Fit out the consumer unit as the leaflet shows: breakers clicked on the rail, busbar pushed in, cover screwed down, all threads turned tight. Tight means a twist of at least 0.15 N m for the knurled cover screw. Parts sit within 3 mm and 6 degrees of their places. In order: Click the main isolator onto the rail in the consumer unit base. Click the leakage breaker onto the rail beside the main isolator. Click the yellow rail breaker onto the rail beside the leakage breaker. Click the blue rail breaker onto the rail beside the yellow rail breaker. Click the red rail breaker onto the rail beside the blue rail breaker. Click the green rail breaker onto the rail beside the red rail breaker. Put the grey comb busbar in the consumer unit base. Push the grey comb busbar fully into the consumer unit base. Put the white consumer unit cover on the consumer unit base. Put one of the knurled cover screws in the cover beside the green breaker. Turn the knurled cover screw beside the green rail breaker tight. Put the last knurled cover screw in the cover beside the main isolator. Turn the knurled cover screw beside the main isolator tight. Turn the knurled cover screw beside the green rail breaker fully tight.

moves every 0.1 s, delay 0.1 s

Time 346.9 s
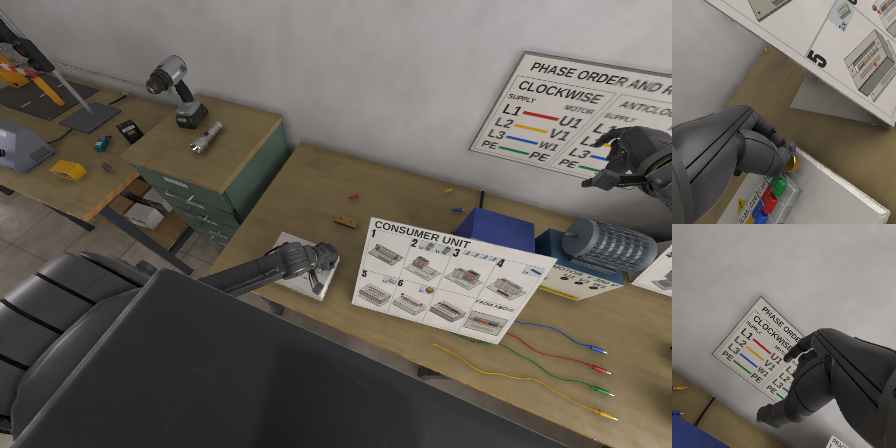C558 R612577330518589543534454582042t513502604i513577605m505537563r492534556l482533550e624556222 L493673323500600500427500432000t521454598i514454604m506462552r491464547l482465542e411612274 E522558

Lt496488493i506527484
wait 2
L498499499500500500500
hold
Li506527484
hold
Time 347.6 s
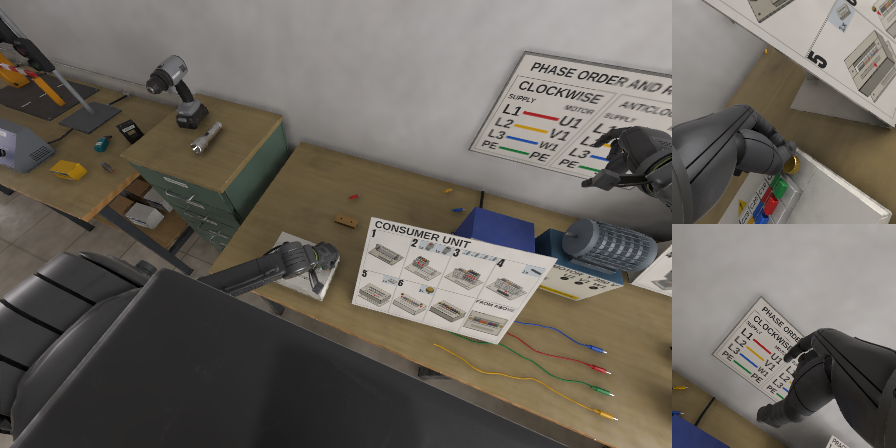C558 R612577330518589543534454582042t513502604i513577605m505537563r492534556l482533550e625556222 L494673323500600501427500432000t522454598i514455604m506462552r491464547l482465542e411612274 E522558

Lt497488493
Lt496493496i504522488m500500501r500500501l500500501
Lt493508503i501506497m500502503r500501503l501501504
Lt491523506i499489501m500503507r500502507l501503505
Lt491525505i499485501m500501505r500501505l500501504
Lt490529505m500500504
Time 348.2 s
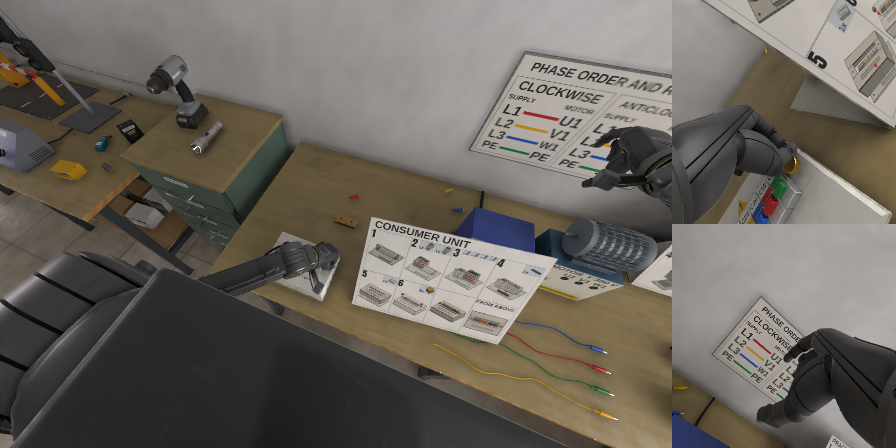C558 R612577330518589543534454582042t513502604i513577605m505537563r492534556l482533550e625556222 L494673323500600500427500432000t521457599i514453604m506464556r491465550l482466546e411612274 E522558

Lt488531505i499493501r500500502l500500501
Lt487531504m500500504l501501502
L494503501t485528502
Lt495506500m500500502r500500501
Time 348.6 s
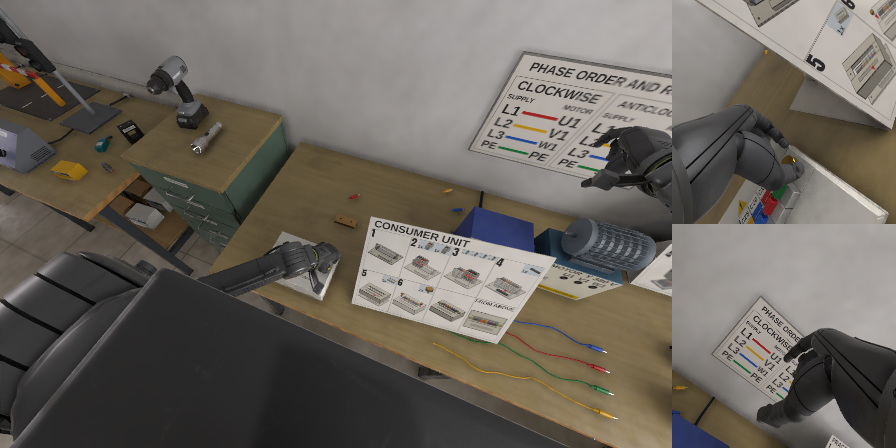C558 R612577331518589543534453582042t513502604i513577605m505537563r492534556l482533550e625556223 L494673323500600500427500432024t511488604i512440606m506464561r491466554l482468549e411612275 E522558

Lt500496501r500500501l500500501
Lt500493501
Lt501492500
Lt502494500
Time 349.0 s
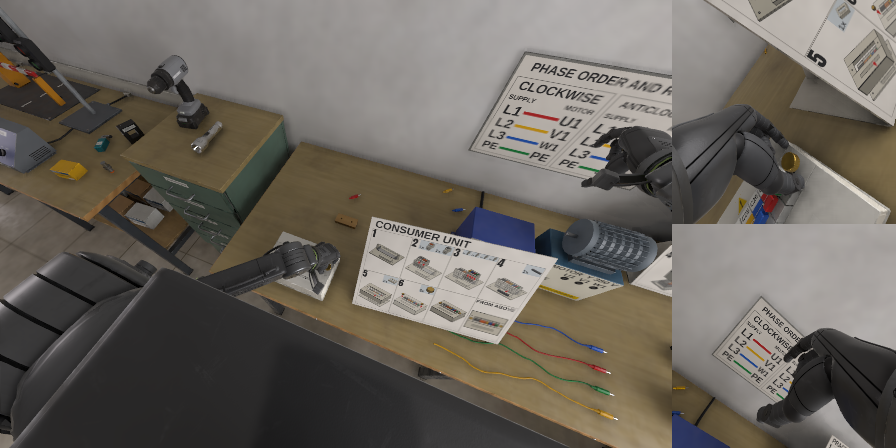C558 R613577331518589543534454582042t513502604i513577605m505537563r492534556l482533550e625556222 L494673323500600500427500432021t510485605i512440606m506464562r491466555l482468550e411612274 E522558

hold
hold
hold
hold
hold
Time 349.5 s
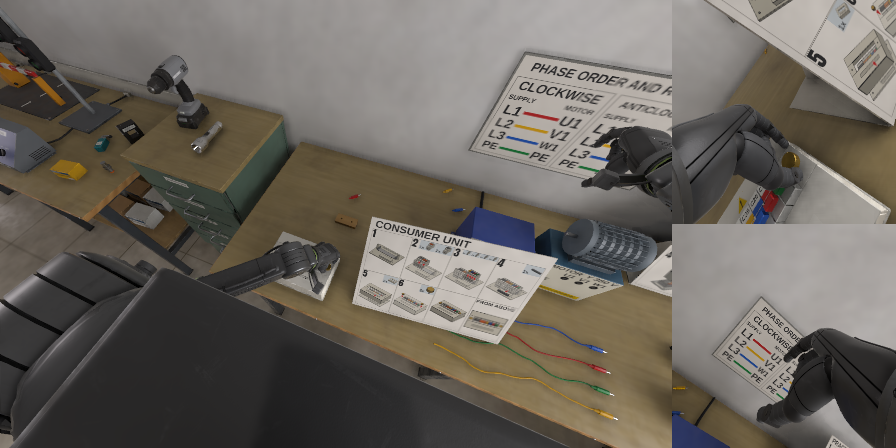C558 R613577331518589543534454582042t513502604i513577605m505537563r492534556l482533550e625556222 L494673323500600500427500432017t512481605i512440606m506464562r491466555l482468550e411612274 E522558

L497500499500494500500
L496500498500488500500
L495501498500482500500
L496501498500478500500
L497501498500475500500
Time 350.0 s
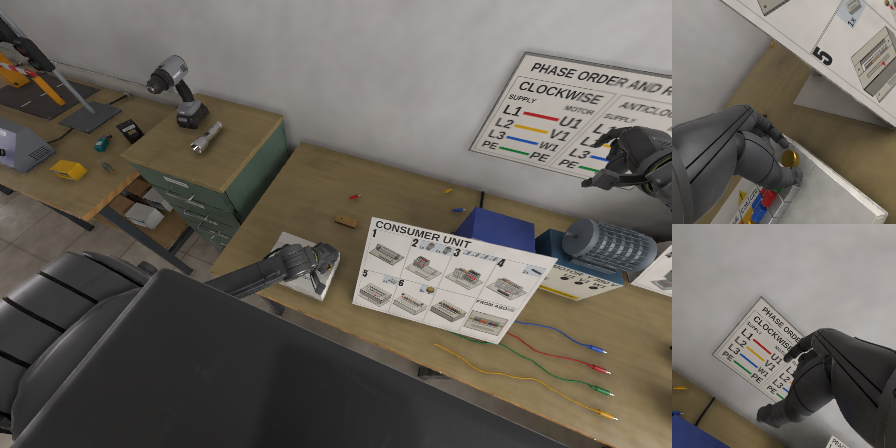C558 R613577331518589543534454582042t513502604i513577605m505537563r492534556l482533550e625556222 L493673323500600500434500425016t512481605i512440606m506464562r491466555l482468550e413614270 E522558

L498500499500474500500
L498500499500473501500
L498500499500473501500
L498500499500473501500
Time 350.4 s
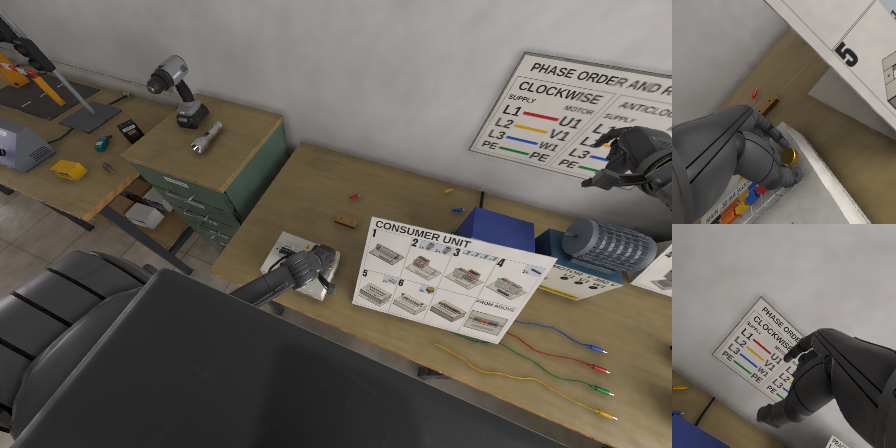C558 R613577331518589543534454582042t513502604i513577605m505537563r492534556l482533550e625556222 L493674323500600500456500410016t512481605i512440606m506464562r491466555l482468550e420619261 E522558

L498501499500474500500
L498500499501476500500
L498501499501480500500
L498500499500486501500
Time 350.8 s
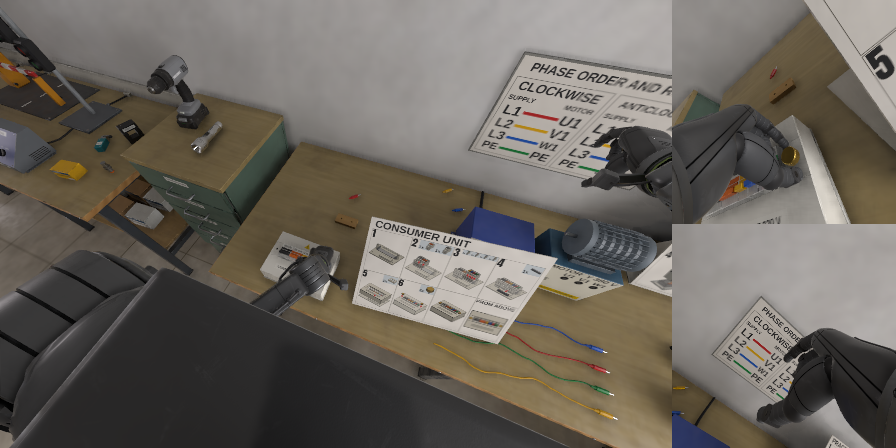C558 R613577331518589543534454582042t513502604i513577605m505537563r492534556l482533550e625556222 L492674323500600499483500401016t512481605i512440606m506464562r491466555l482468550e429622253 E522558

hold
Lt501500499
hold
hold
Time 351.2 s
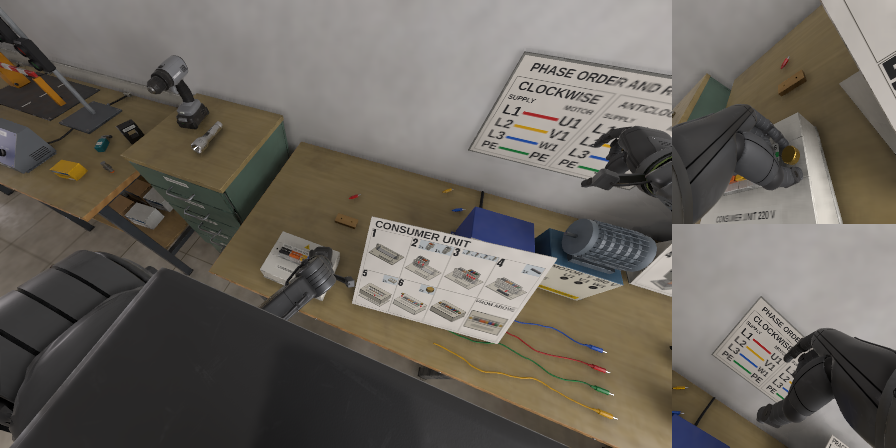C558 R613577331518589543534454582042t513502604i513577605m505537563r492534556l482533550e625556222 L492674323500600499495499400016t512481605i512440606m506464562r491466555l482468550e433623250 E522558

Li501501499
hold
L500501500
L502501500t500499500i500501500
Lt500497501i499502501
hold
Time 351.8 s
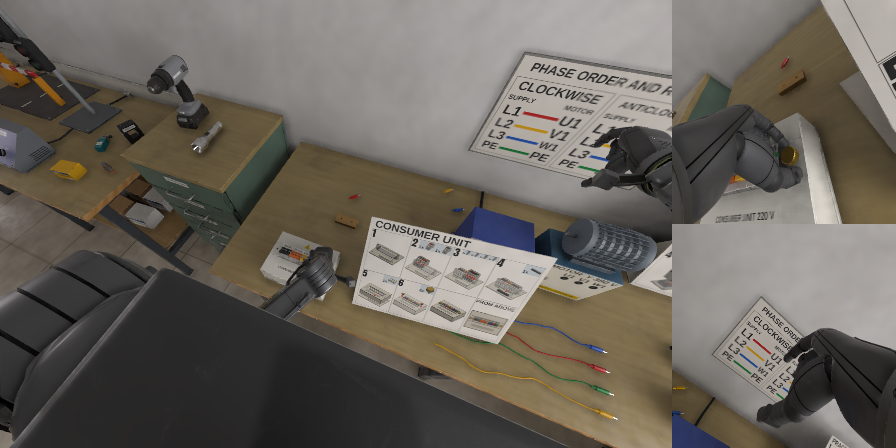C558 R613577331518589543534454582042t513502604i513577605m505537563r492534556l482533550e625556222 L493674323499600500495500400015t513480604i513442605m506464562r491466555l482468550e434623250 E522558

Lt500496500i500503500
Lt500495500i501506500
Lt500494500
Li500505500
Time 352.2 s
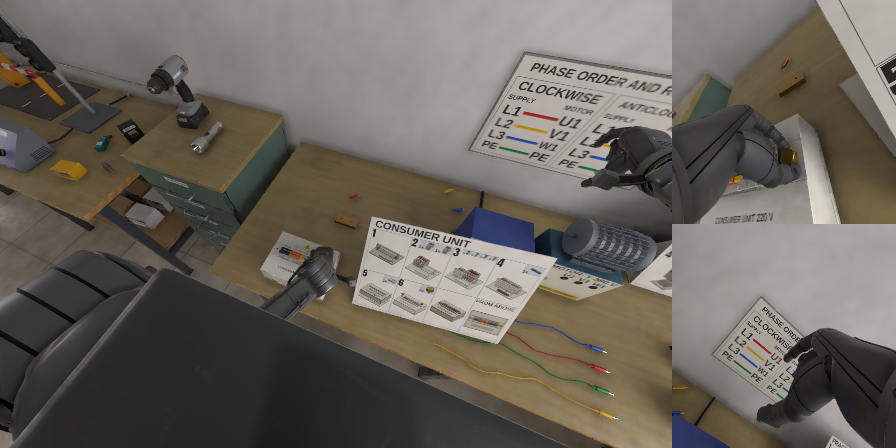C558 R613577331518589543534454582042t513502604i513577605m505537563r492534556l482533550e625556222 L493674323499600500495500400010t513477605i513445606m506464562r491466555l482468550e434623250 E522558

L499501499t500500499i500506500
L499501499500501500500t501492498i501508498e496500504
L499501499500505500500t502480493i503519492m500500498r500500498l501499498
L499501499500510500500t504469486i506529485m500500497
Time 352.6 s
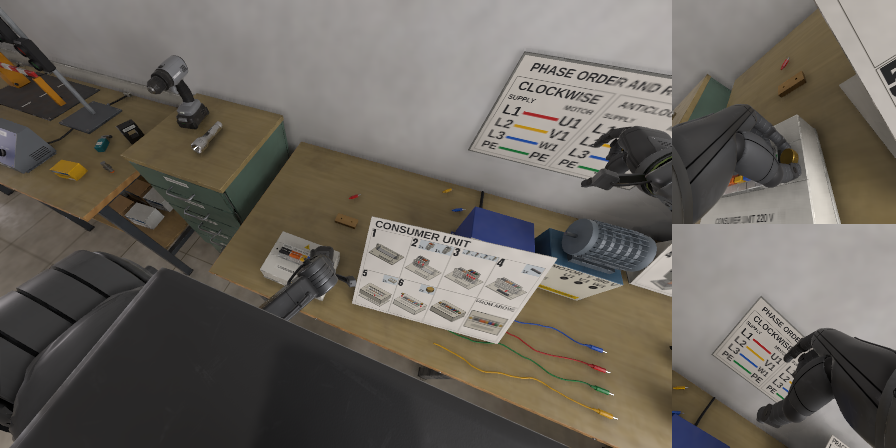C558 R613577331518589543534454582042t513502604i513577605m505537563r492534556l482533550e625556222 L493674323499600500495500400007t513476605i513447606m506464562r491466555l482468550e434623251 E522558

L498501499500513500500t504467484i506530483r500500498
L498501499500515499500i506529484m500500497r500500498l500500498
L499501500500516499500m500500497r500500498
L499500500500516500500t502469485r500500498l500500498
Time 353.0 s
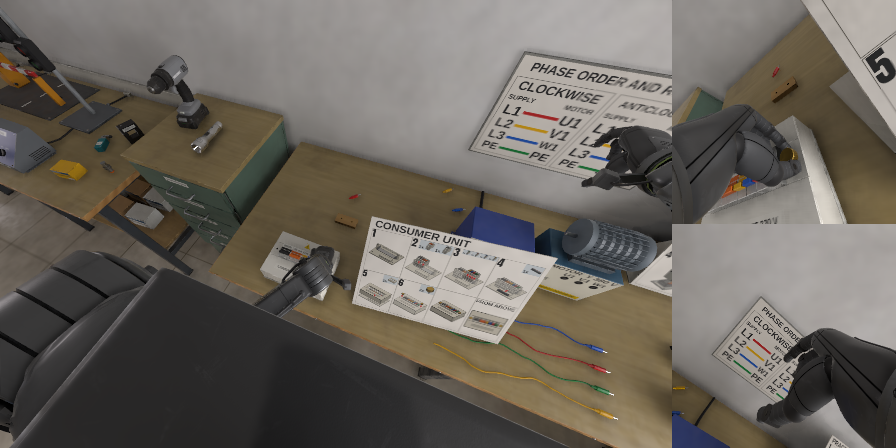C558 R613577331518589543534454582042t513502604i513577605m505537563r492534556l482533550e625556222 L493674323499600500481500402005t515474604i513448605m506464559r491466553l482467547e429622253 E522558

L499500500500516500500t501469485m500500497r500500498l501500498
L499500500500516500500
Lt499469485m500500497r500500498l500499498
hold
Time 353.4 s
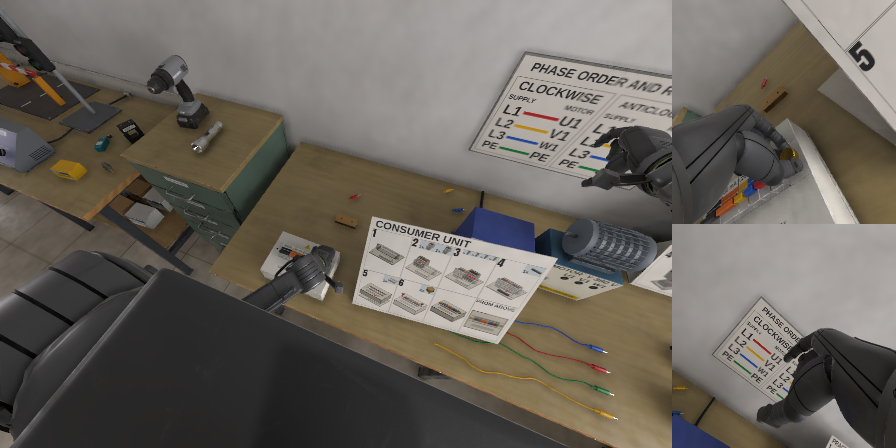C558 R613577331518589543534454582042t513502604i513577605m505537563r492534556l482533550e625556222 L493674323499600500465500406005t517474604i513449605m506464555r492466550l483467545e424620258 E522558

Lt497469485i506529484m500499498r500499498
hold
L500500499500501500500
Lt496469485i506530484m500499499r500499499l500499499
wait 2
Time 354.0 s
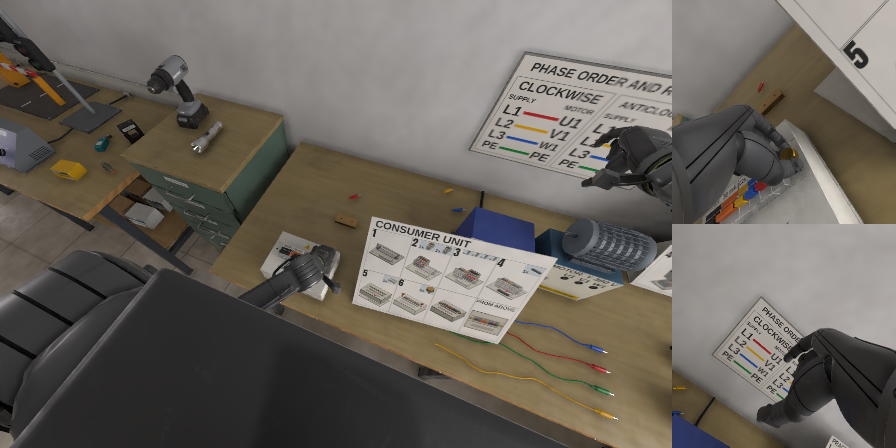C558 R613577331518589543534454582042t513502604i513577605m505537563r492534556l482533550e625556222 L493674323499600500462500408005t517474604i513449605m506462553r492465548l482465543e422620259 E522558

L499500499500504500500
L499500499500507500500
L499500499500510500500
L499500500499511499500t495469485i506530483r500499499
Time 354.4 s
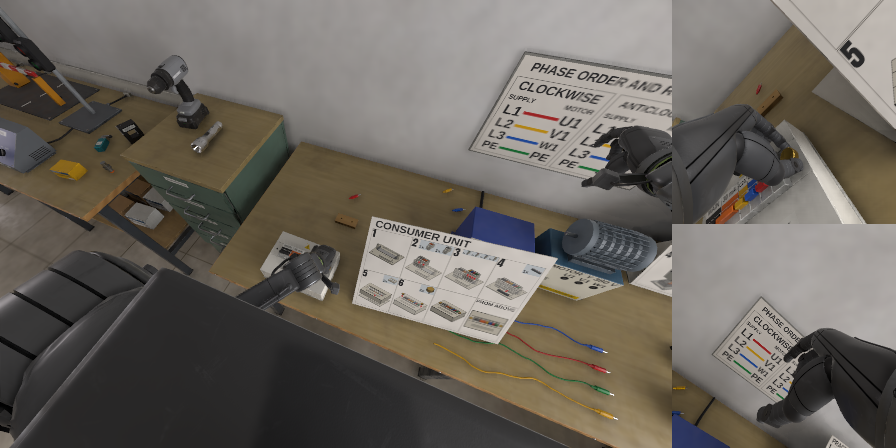C558 R613577331518589543534454582042t513502604i513577605m505537563r492534556l482533550e625556222 L493674323499600500458500409006t517473604i513448605m506462552r492464548l482465543e421619260 E522558

hold
hold
L500500499500502500500
Lt494469485i506531483
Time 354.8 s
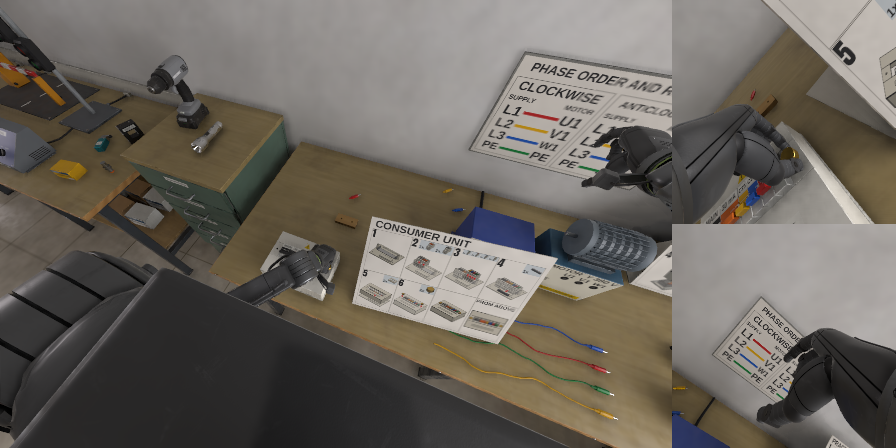C558 R613577331518589543534454582042t513502604i513577605m505537563r492534556l482533550e625556222 L493674323500600500451500413006t517474604i513448605m506462552r492463547l482465543e418618263 E522558

hold
hold
Lt498477491i504524489
Lt498492498i502509498
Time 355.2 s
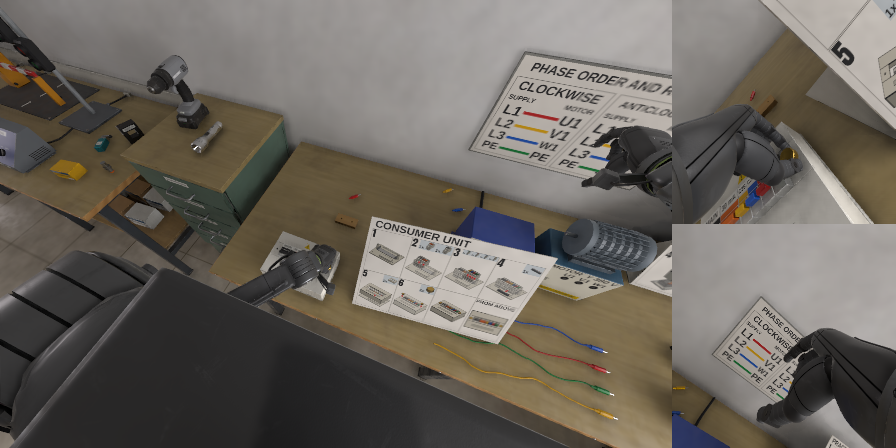C558 R613577331518589543534454582042t513502604i513577605m505537563r492534556l482533550e625556222 L493674323500600500451500413006t516473604i513448605m506462552r492463547l482465543e418618263 E522558

Lt500501500i500499500
Lt500501500i499499500
Lt499501500i499498500
L499501500t500502500i500498500
Lt499506500i500494500m500500501r500501501l500500501
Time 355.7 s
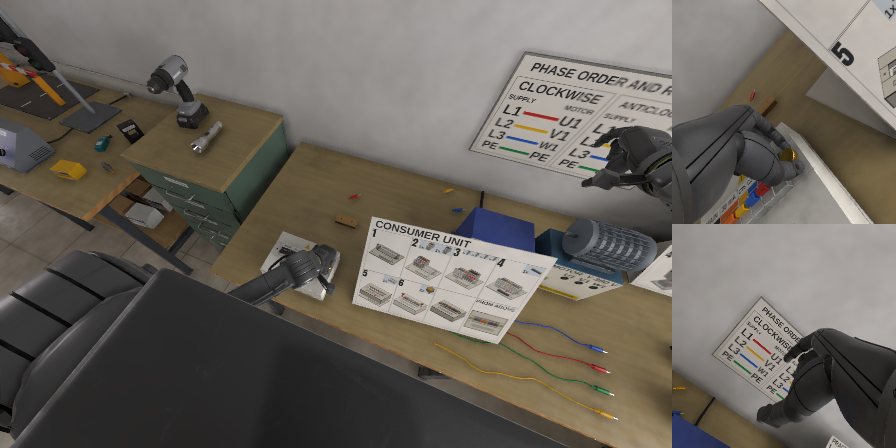C558 R613577331518589543534454582042t513502604i513577605m505537563r492534556l482533550e625556222 L493674323500600500450500413009t517476605i513446606m506462552r492463547l482465543e418618263 E522558

Lt497507500i500492500m500503503r500500503l500500502
Lt496505500i500492500m500502506r500501504l500502504
Lt496503500i500493500m499501507r500503504l500501503
Lt496501500m499499506r500502504l501502504
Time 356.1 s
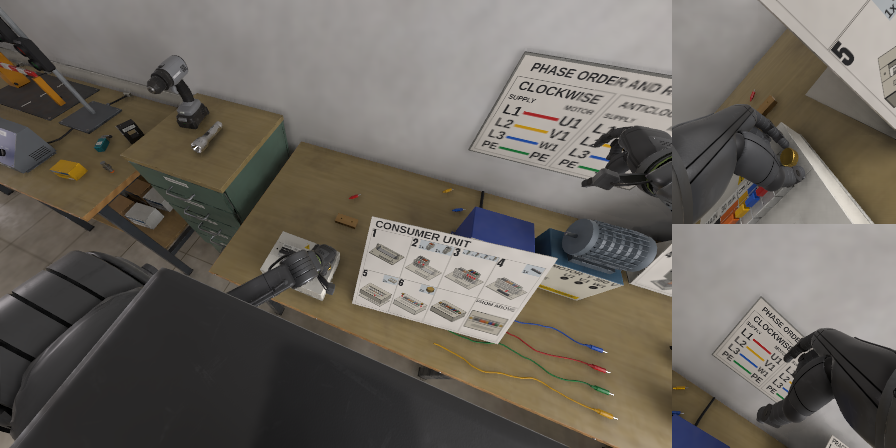C558 R613577331518589543534454582042t513502604i513577605m505537563r492534556l482533550e625556222 L493674323500600500450500413017t515482605i513440605m506464557r492464550l482466546e418618263 E522558

Lm500499504r500501504l501501503
Lt499498500i500499500l501501503
Lt501490498i501509499r500500501l500500501
Lt502480495i502519496m500500498r500500498l500499498
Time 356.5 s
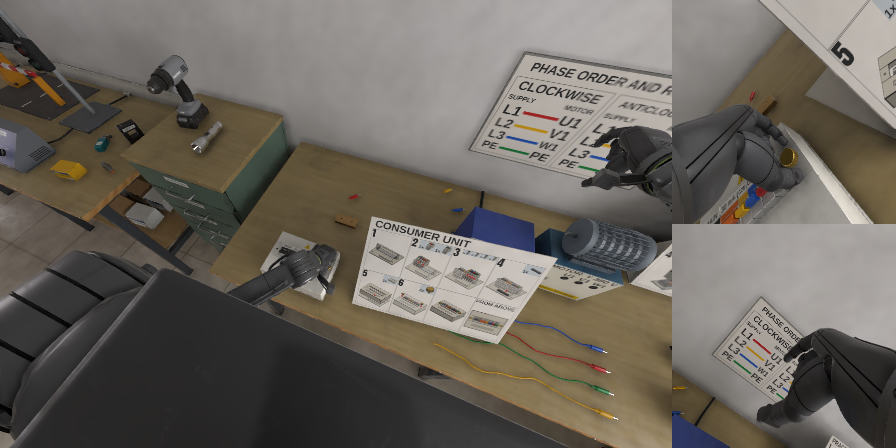C558 R613577331518589543534454582042t513502604i513577605m505537563r492534556l482533550e625556222 L493674323500600500450500413019t513482605i513437605m506463562r492466555l482467550e418618263 E522558

Lt502473490i503526491m500500497l501500498
Lt499506501i499495501m500500501r500500501l500500501
Lt499509501i499492502
Lt499510501i499491502
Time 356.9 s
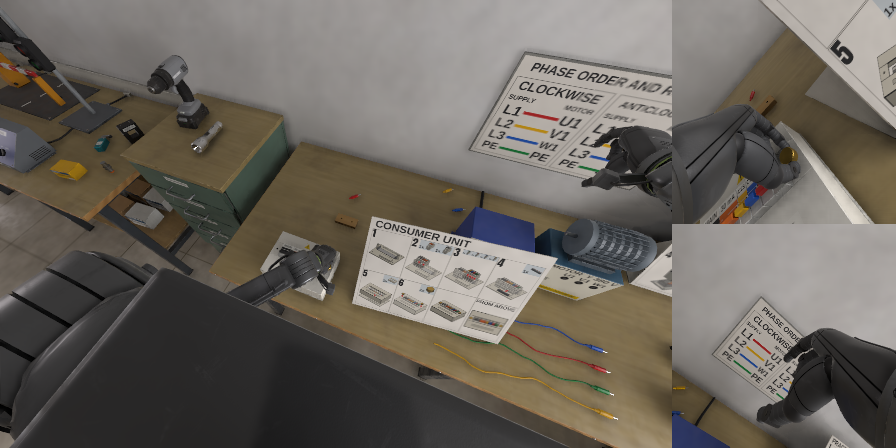C558 R613577331518589543534454582042t513502604i513577605m505537563r492534556l482533550e625556222 L493674323500600500450500413009t513476604i513445604m506463561r492466554l482467549e418618263 E522558

Lt499507501
Lt500501501i499495501
L499498499t500498500
L499488499
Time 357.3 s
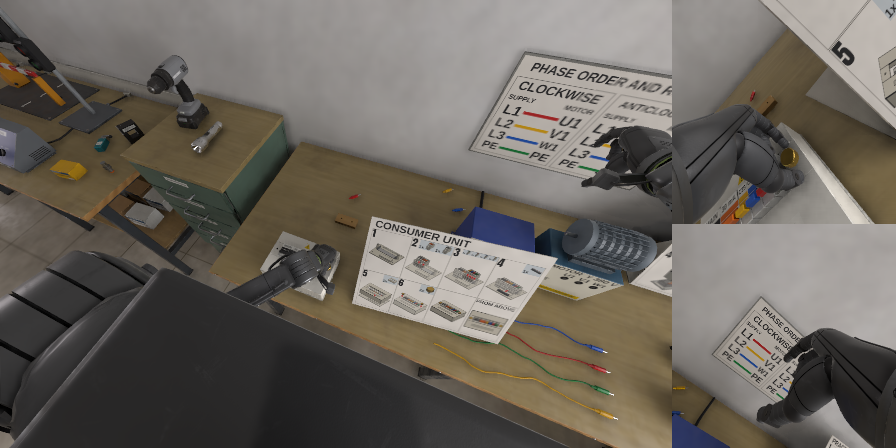C558 R613577331518589543534454582042t513502604i513577605m505537563r492534556l482533550e625556222 L493674323500600500450500413019t512484605i512440606m506463562r492466555l482467550e418618263 E522558

L495477499501500500500i500497500
L479470498506500499500i500501500
L460471497512499499500i500502499
L443475495516499498500t500501500
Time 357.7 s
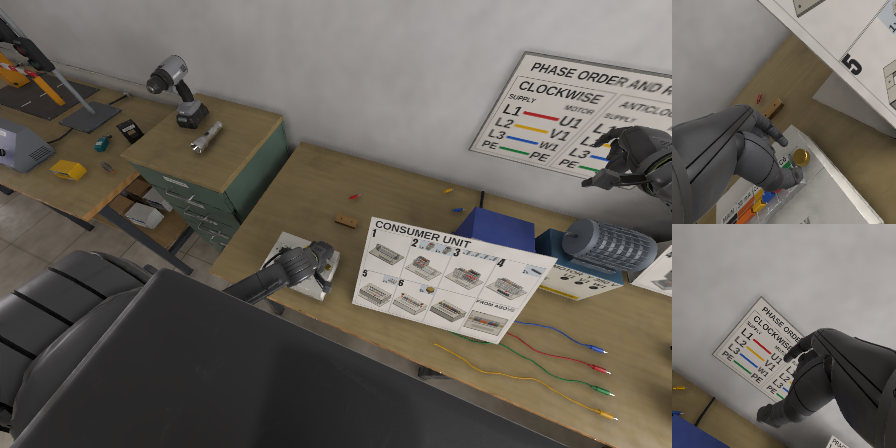C558 R613577331518589543534454582042t513502604i513577605m505537563r492534556l482533550e625556222 L490667323500600503450502413018t512481604i512437606m506463562r492466555l482467550e415616262 E522558

L434478494518499498500
L430482494518499499500e452455461
L429485495517498500500e460455459
L428488496514498502500e468456460
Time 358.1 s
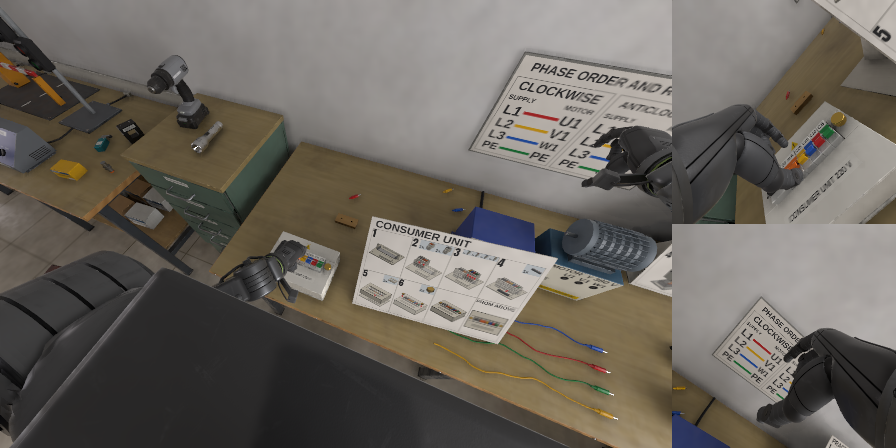C558 R613577331518589543534453582042t513502604i513577605m505537563r492534556l482533550e625556222 L470660323502598521452519414018t512482604i512439605m506463562r492466555l482467550e400605253 E522558

L427491496510498503500e475458463
L427493496506498505500e478460470
L426496496503497507500e481461477
L426498497501497508500e482463484
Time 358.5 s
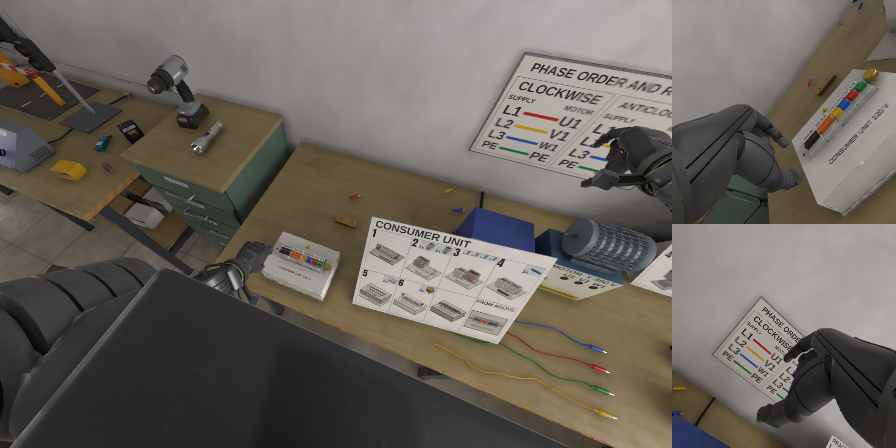C558 R613577331518589543534454582042t513502604i513577605m505537563r492534556l482533550e625556222 L448658322499595531453527416018t512482604i512439605m506463562r492466555l482467550e390592242 E522558

L426499497500496509500e484464488
L426500497499496509500e487467488
L426500497498496510500e496478482
L426500498498496509500e506491475
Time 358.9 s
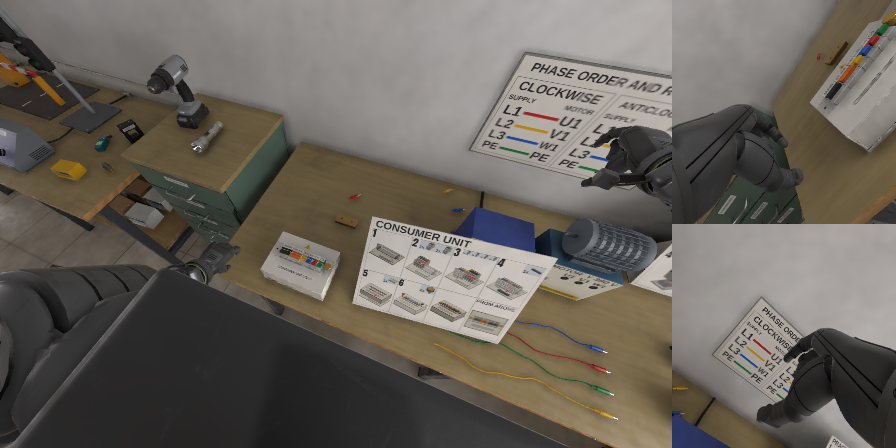C558 R613577331518589543534454582042t513502604i513577605m505537563r492534556l482533550e625556222 L425657322490595530454523414018t512482604i512439605m506463562r492466555l482467550e385580237 E522558

L427501498498496509500e510499474
L427503497497496507500e509502482
L428507497497497505500e504501492
L431511498496497503500e498499504
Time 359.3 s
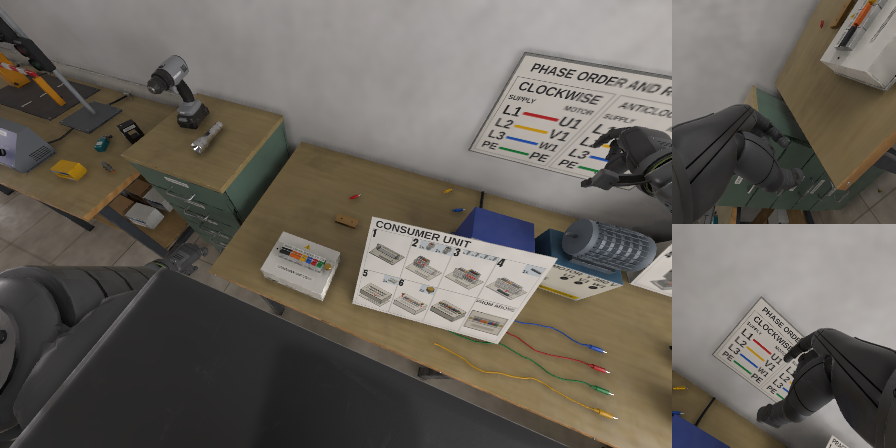C558 R613577331518589543534454582042t513502604i513577605m505537563r492534556l482533550e625556223 L402659321481595526456515412018t512482604i512439605m506463562r492466555l482467550e386578231 E522558

L435514499495497501500e494499512
L436519500494497499500e503516511
L435523500493497497500
L436527499493498494500
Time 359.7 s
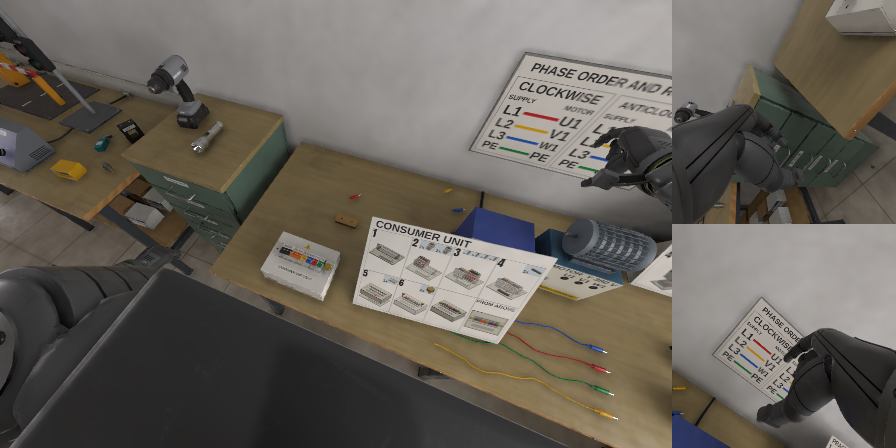C558 R613577331518589543534454582042t513502604i513577605m505537563r492534556l482533550e626556222 L378665321479596518459508409018t512482604i512439605m506463562r492466555l482467550e387581234 E522558

L439530498493498493500
L447528498493499493500
L456524499494499494500
L470517499495499496500
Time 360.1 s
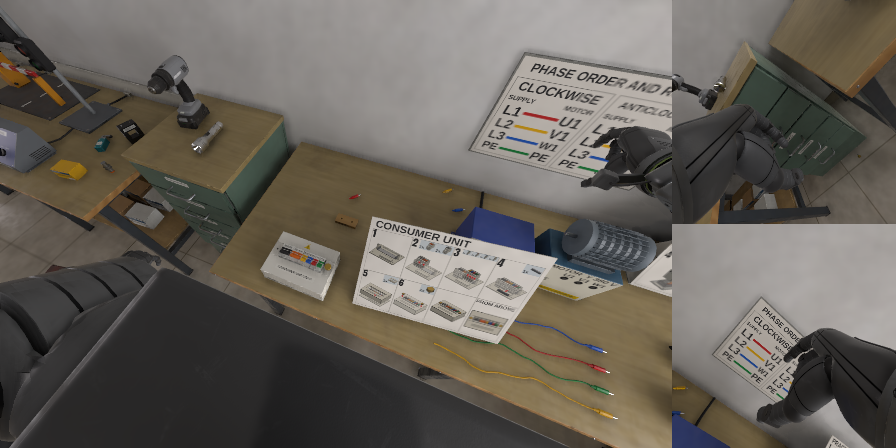C558 R613577331518589543534454582042t513502604i513577605m505537563r492534556l482533550e626556223 L361674321487599511460505408018t512482604i512439605m506463562r492466555l482467550e390592244 E522558

L483509499
hold
hold
hold
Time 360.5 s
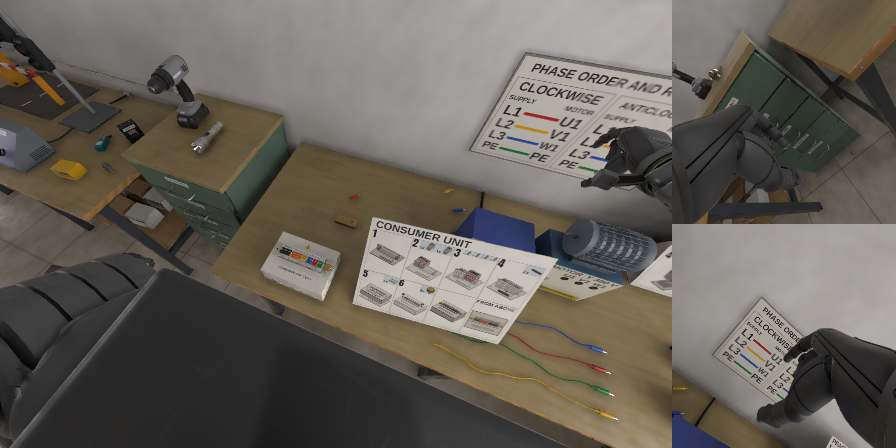C558 R613577331518589543534454582042t513502604i513577605m505537563r492534556l482533550e626556222 L356676321489599508461503408018t512482604i512439605m506463562r492466555l482467550e391594249 E522558

L500500499
Lt500501500i500499500
L507496502502503502500t500504500i500496500
L518490505505507504500
L533482510509514508500
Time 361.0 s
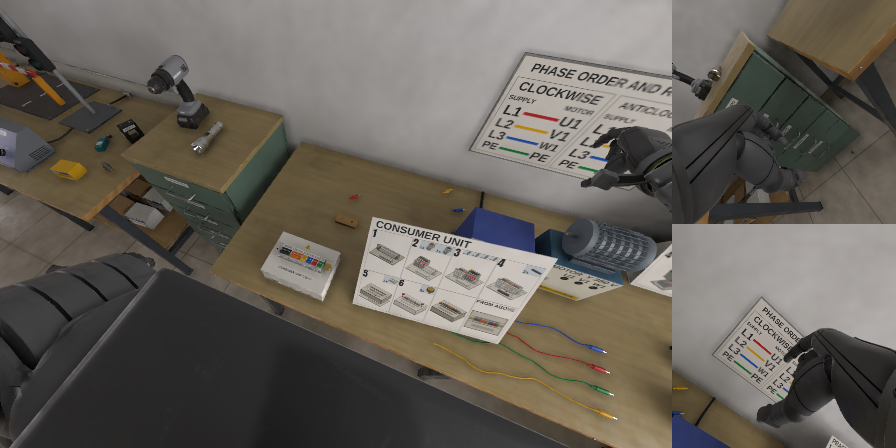C558 R613577331518589543534454582042t513502604i513577605m505537563r492534556l482533550e626556222 L357676321487599509460503408022t512484604i512437605m506463562r492466555l482467550e391594249 E522558

L546476513513519511500e503494470
L555471517515523514500e504494469
L560468518517525515500e506496472
L562467520517527515500
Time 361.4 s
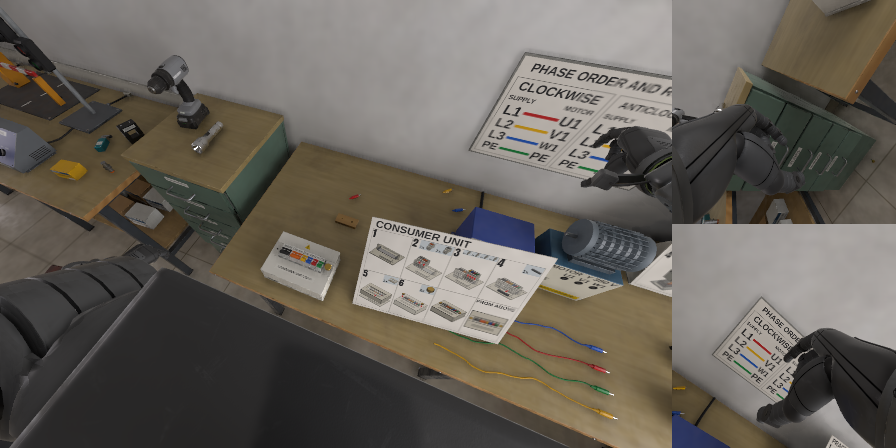C558 R613577331518589543534454582042t513502604i513577605m505537563r492534556l482533550e626556223 L371669326479595525442508419024t512486604i512435605m506463562r492466555l482467550e391592241 E522558

L562467520518527515500
L562467520518527515500
L561467520518527515500
L561468520518527515500e504504497
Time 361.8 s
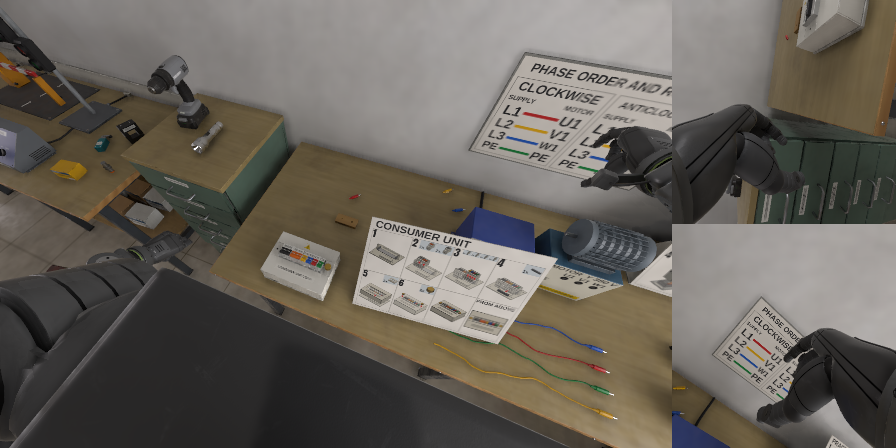C558 R613577331518589543534454582042t513502604i513577605m505537563r492534556l482533550e625556223 L390658333474584548420509441024t512486604i512435605m506463562r492466555l482467550e393592234 E522558

L560469520517527515500
L554472519516524514500
L546476516514521512500
L533482511510515508500
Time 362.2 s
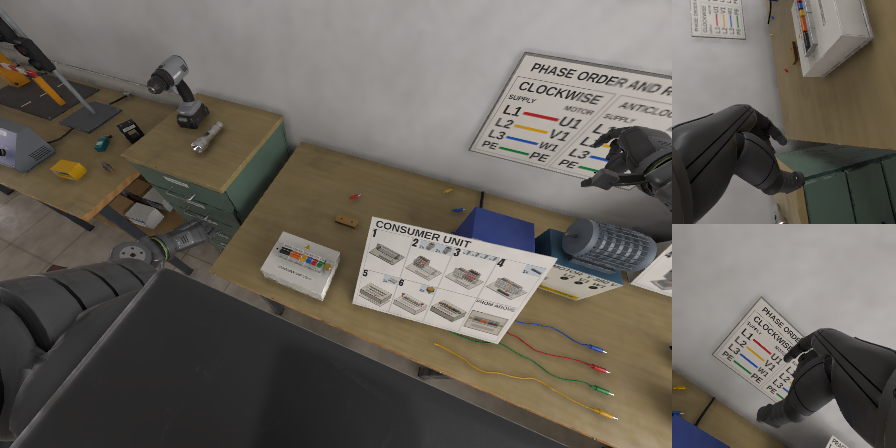C558 R613577331518589543534454582042t513502604i513577605m505537563r492534556l482533550e625556223 L408648340478569569406503466024t512486604i512435605m506463562r492466555l482467550e394592234 E522558

hold
hold
hold
hold
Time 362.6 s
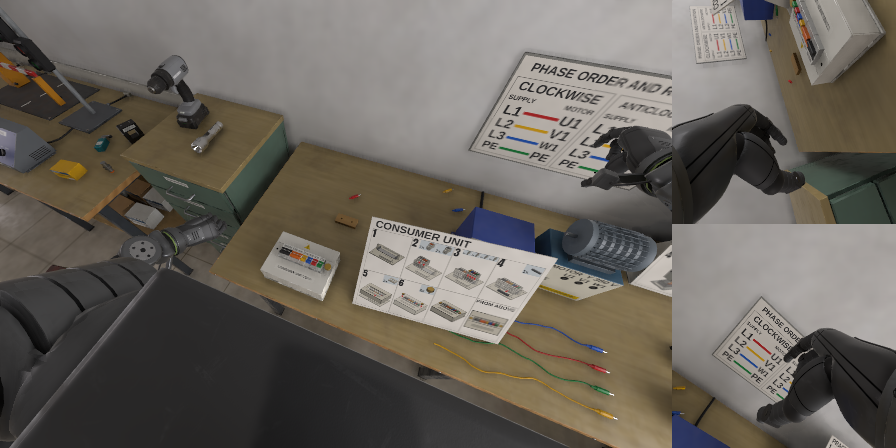C558 R613577331518589543534454582042t513502604i513577605m505537563r492534556l482533550e625556222 L415645342482563575403500476024t512486604i512435605m506463562r492466555l482467550e394593235 E522558

hold
E502500
E518495
E546487
E580477
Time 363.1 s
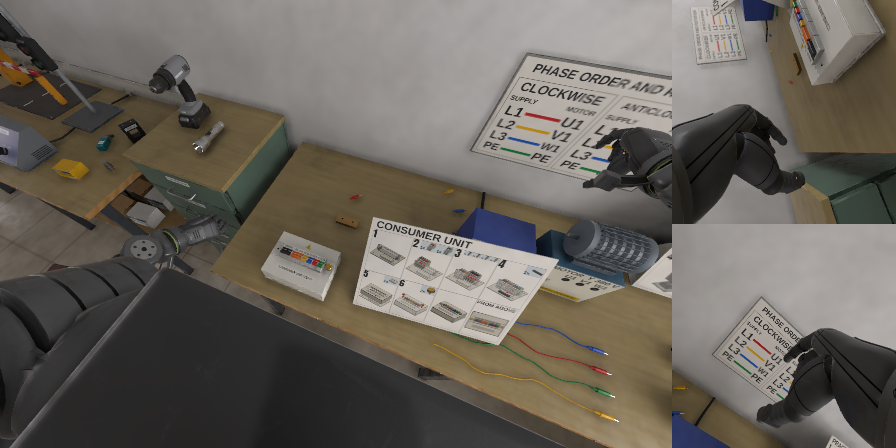C557 R614577329518589543535454581042t513502604i513577605m505537563r492534556l482533550e625556220 L416645344483563576402500478024t512486604i512435605m506463562r492466555l482467550e394593237 E523558

E612469
E635462
E646459
E643460
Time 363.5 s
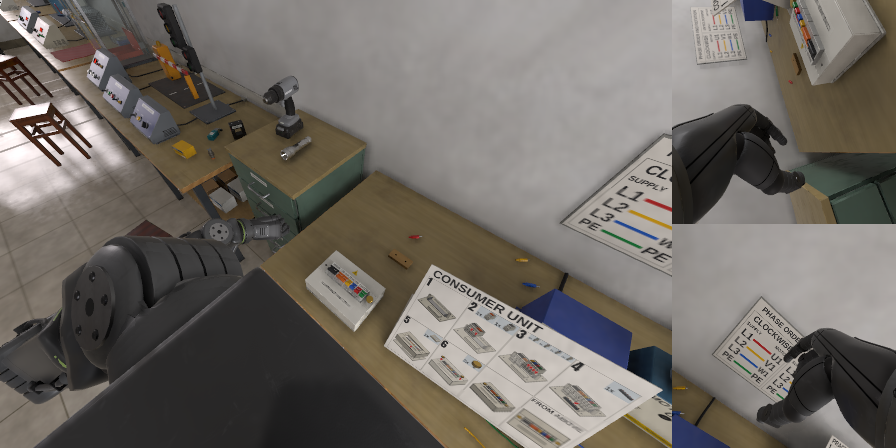C550 R645579261536589529569454555042t513502604i513577605m505537563r492534556l482533550e604558160 L477647367521563575404500526024t512486604i512435605m506463562r492466555l482467550e407596284 E551550

E628464
E601472
E566481
hold
